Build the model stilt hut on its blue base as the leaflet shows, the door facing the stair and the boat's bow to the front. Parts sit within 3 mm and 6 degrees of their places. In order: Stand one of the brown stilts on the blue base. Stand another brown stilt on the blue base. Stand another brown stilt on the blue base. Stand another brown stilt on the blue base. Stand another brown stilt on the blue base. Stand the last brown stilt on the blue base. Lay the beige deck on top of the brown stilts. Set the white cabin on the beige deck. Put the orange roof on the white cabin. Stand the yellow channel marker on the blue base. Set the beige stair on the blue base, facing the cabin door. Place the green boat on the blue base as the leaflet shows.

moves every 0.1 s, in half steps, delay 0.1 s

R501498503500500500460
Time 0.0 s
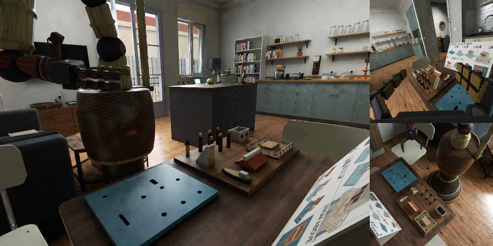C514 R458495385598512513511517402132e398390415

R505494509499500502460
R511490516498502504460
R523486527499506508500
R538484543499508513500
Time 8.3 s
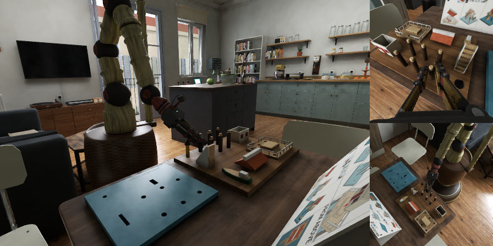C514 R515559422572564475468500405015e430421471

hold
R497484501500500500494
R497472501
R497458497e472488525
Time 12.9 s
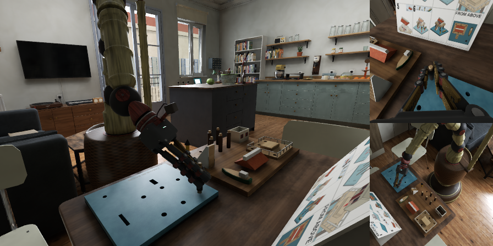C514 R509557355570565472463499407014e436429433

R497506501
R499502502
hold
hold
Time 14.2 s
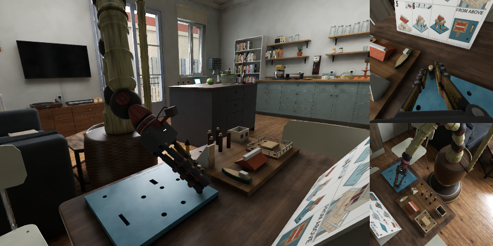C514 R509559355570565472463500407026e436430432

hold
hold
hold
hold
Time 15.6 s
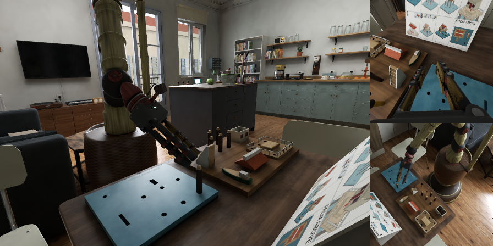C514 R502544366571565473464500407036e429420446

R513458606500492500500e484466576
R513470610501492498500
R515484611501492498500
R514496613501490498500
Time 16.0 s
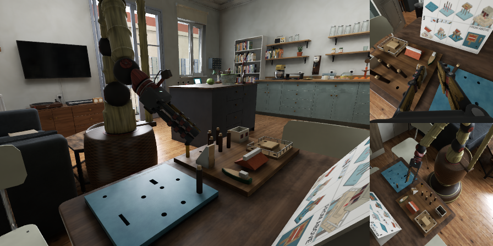C514 R505536387572565475468499405038e425413463

R513498615503490499500
R512498614503490499500
R512504614501492498500
R512510612501492498500
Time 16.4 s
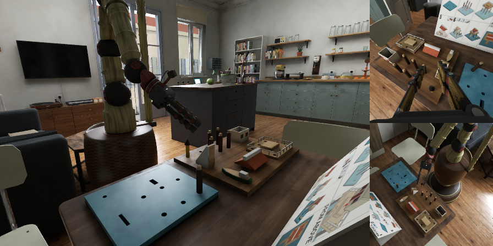C514 R508536411574564480474500404038e420411477

R512516608501492498500
R511524594
R513534565
R515540535502496501500
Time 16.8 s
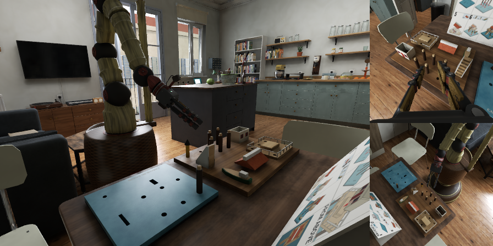C514 R511541431575564482477499403038e414413487

R517536512
R514528502
R506514501
R500502500
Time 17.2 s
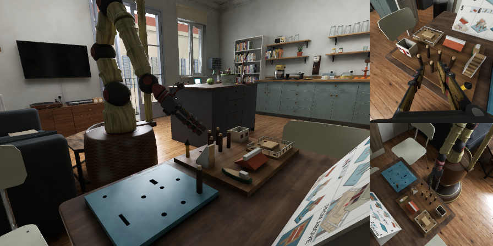C514 R515548434575564484479500402038e419417483

hold
hold
hold
hold
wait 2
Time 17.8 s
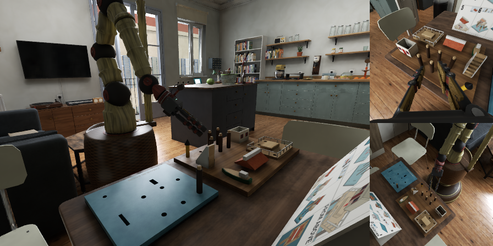C514 R515548434575564484479500402038e419417482

hold
R504504500
R512514497
R522524494
R527530494499502497500
R528530495
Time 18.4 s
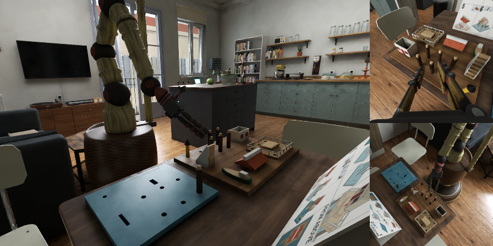C514 R518551433575564484479500402038e423419479

R525526493
R519518495
R514512497500500500471
R507504499
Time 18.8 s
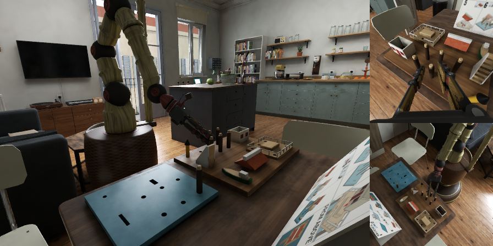C514 R523558431575563483478500402038e430423475

R503500499
hold
hold
hold
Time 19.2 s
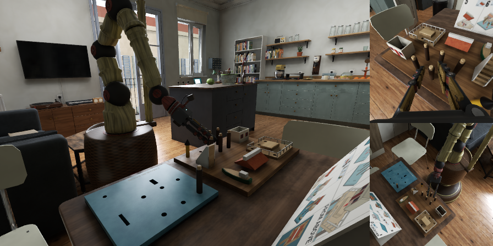C514 R525559431575563483478500402037e431424474

hold
hold
hold
R497484501
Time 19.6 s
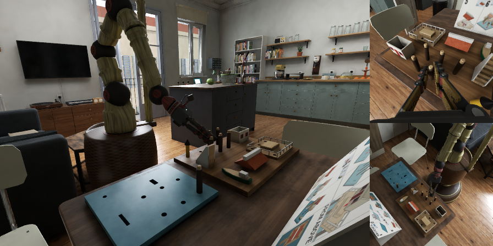C514 R525559431575563483478500402014e431424474

R497470501500500500494
R497452501
R496442498501500503500
R496426489503502508500
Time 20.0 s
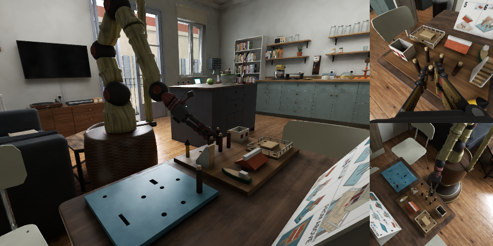C514 R525554431575563483478500403014e428422477

R492414477505504513500
R485424454504504517500
R479444432505506518504
R475468417505506518500
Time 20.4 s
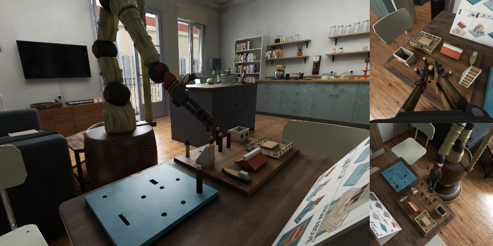C514 R523539427570570483476500403014e422411481

R472484409506506520500
R468494408506508522500
R466498407505508524500
R466498407505508524500
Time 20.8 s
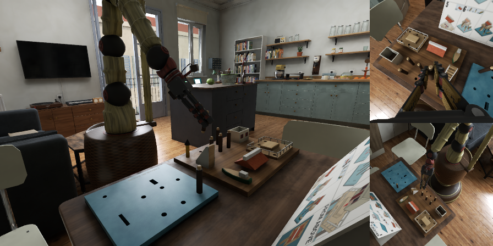C514 R518535409558580484472501404014e426406474

R464500402504510521500
R463500395503510514500
R464498391497510501500
R465498389491510485500
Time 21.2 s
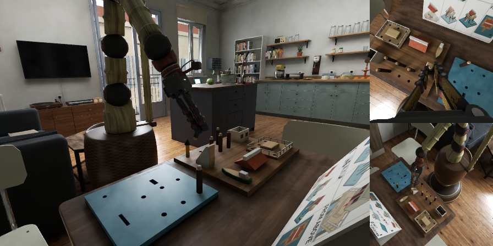C514 R511535389546587484466500406014e431408465

R463496388487510475500
R461498389488510473500
R463500388487508475500
R466506392488508477500
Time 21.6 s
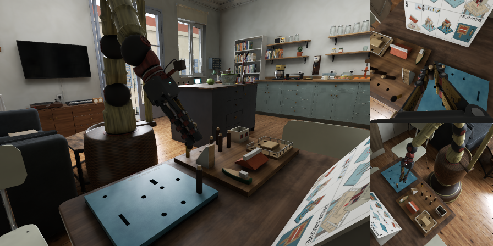C514 R504535367556579476461500408014e430411454

R472528409489508480500
R479554432491508481500
R486568461491506485500
R494564484493506491500
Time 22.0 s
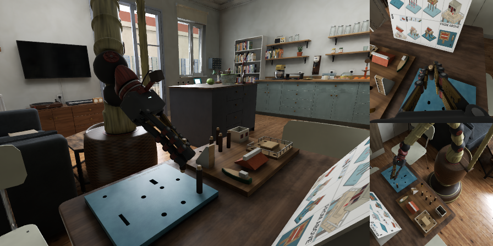C514 R499541348566569468456500410014e430417438

R496550498496504494500
R498538504
R498520504
hold
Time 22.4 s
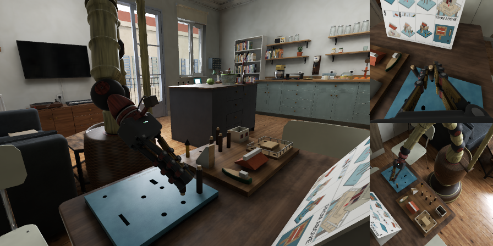C514 R498552346568564465454500411014e432424430

hold
R499498502
hold
hold
R501498503
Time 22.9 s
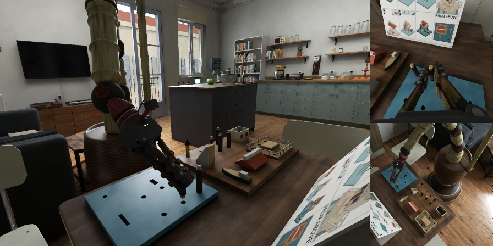C514 R498553346568564465454500411014e432424429

R501498503
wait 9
R499496502
hold
hold
R498500499
R499504497
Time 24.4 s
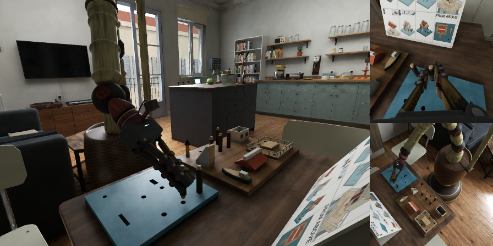C514 R498553346568564465454500411014e432424429

R498506499
R499506502
R499506502
R499508502
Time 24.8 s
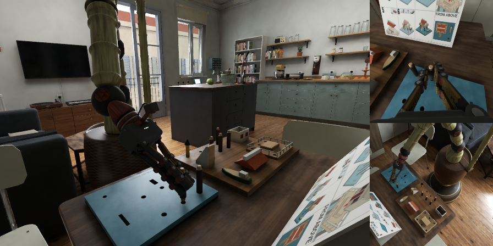C514 R498555345568564465454500411014e432425428

R499508502
R499508502
R499508502
R499506502
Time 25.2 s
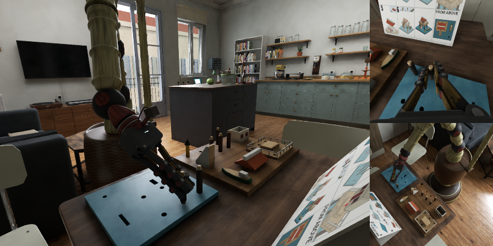C514 R498557345568564465454500411014e433427426

R499502502
hold
R499498502
hold
R499498502500500500520
hold
R499496502
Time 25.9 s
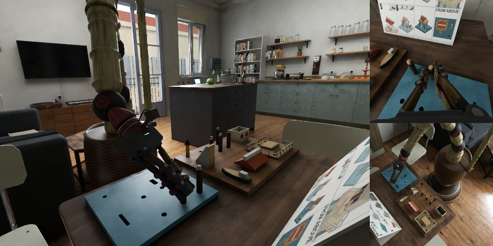C514 R498558345568564465454500411014e433427426

hold
hold
hold
hold
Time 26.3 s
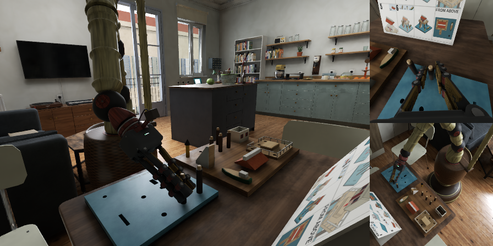C514 R498558345568564465454500411028e433427426

hold
hold
R491488507
R482476512
R471462518
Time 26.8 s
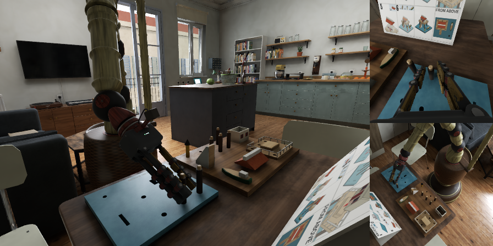C514 R498558346568564465454500411034e433427426

R466450524500498500504
R477436534500494500500
R496426544500490500500
R516428564500486500500
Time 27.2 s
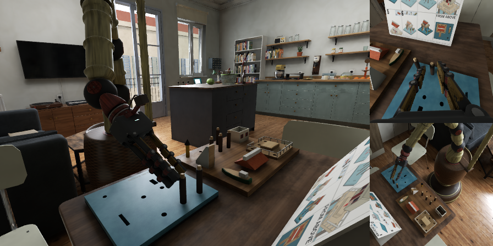C514 R492549350569564466455500411034e428420435

R528438582500482500500
R534460598500478500500
R535480605501476498500
R536494607501474498500
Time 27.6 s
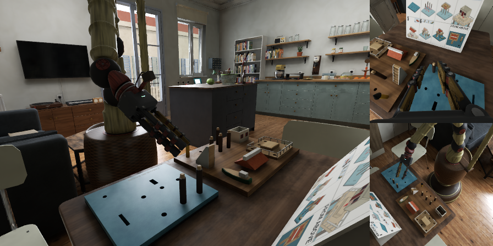C514 R496537366572564473466499406038e426413449

R536496609501474498500
R536498609501474498500e507490525
R535498611503472499500e508490523
R534498608503472499500e508492523
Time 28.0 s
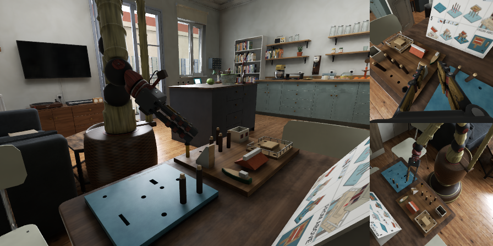C514 R504536387576564486482499402038e426410457

R534498608501472498500
R536496609501474498500
R535498611500476500500
R534498608501476498500e504500530
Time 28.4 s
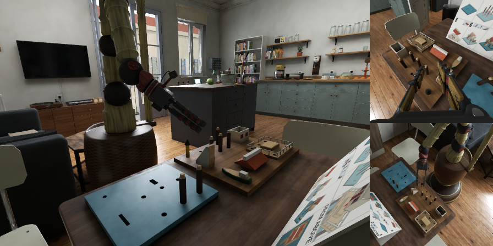C514 R511536409577563500500499400038e427409464

R532504608501478498500e505504524
R530516598503480499500e513508510
R527528584503484499500
R524538556501490498500
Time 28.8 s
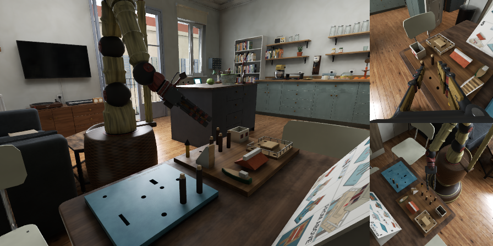C514 R518538431577563511515499401038e427409470

R522542529501494498500
R519538512
R513528506
R506514502500500500500
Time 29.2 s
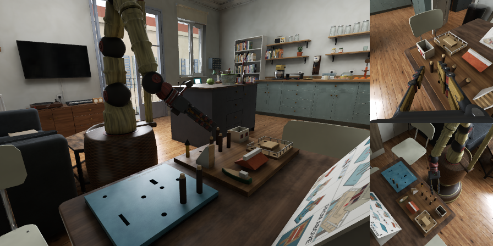C514 R523546438576563515520500402038e435412465

hold
hold
R497496501
hold
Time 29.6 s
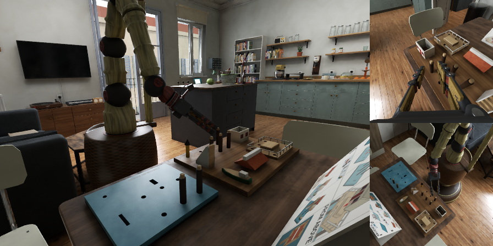C514 R524549439576563515520500402038e437413464

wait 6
R496496498
hold
hold
hold
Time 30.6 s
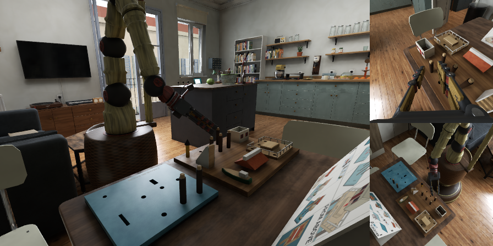C514 R524549439576563515520500402038e437413464

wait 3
R505504504
R513514506
R523524508
R529528508
R529528508
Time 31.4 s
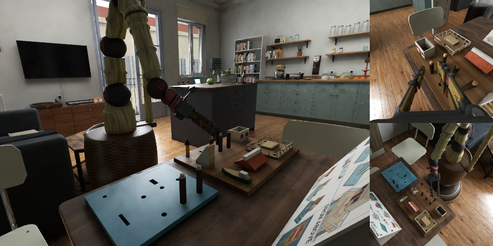C514 R527552439576563515520500402038e440415462

R527524507
R522520505
R515512505500502500471
R506506502
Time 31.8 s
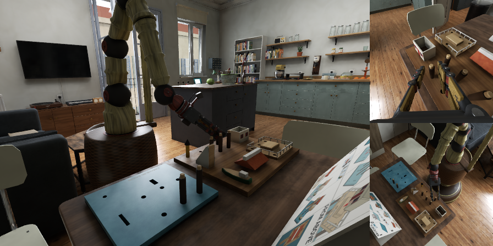C514 R534557441576563515520500402038e448419458

R502500501
hold
hold
hold
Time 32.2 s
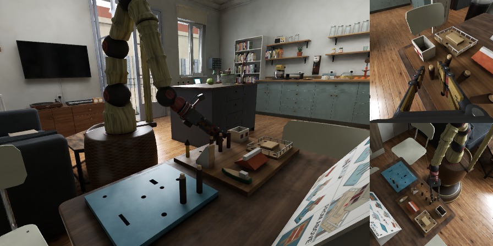C514 R535559441576563515519500402035e449420458

R497496501
hold
hold
R497484501
